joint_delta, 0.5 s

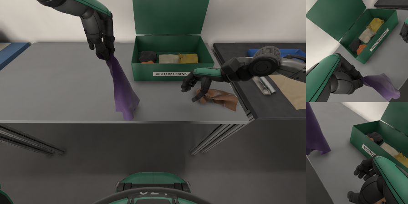R joints 84 76 -83 126 88 -46 26, 430 -140 131, -18 31 -94, 87 49 0, 40, tips 15 19 124, 21 74 125, 4 74 126, -13 75 122, -27 77 109. L joints 117 58 -79 128 87 -85 54, 416 118 305, -5 2 -100, -95 30 5, 0, tips 16 -41 125, 21 -52 126, 4 -49 126, -13 -47 122, -28 -49 110. Torso joints 232. Base. Head 0 46. Camera 139 0 473, 59 0 -81, 0 -100 0

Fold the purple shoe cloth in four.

R506477516458571484454500t500501499i500500500m500500500r500500500l499499500 L516479525469533481474500t501483494i499511496m500505497l500500500 B500500500 E500499
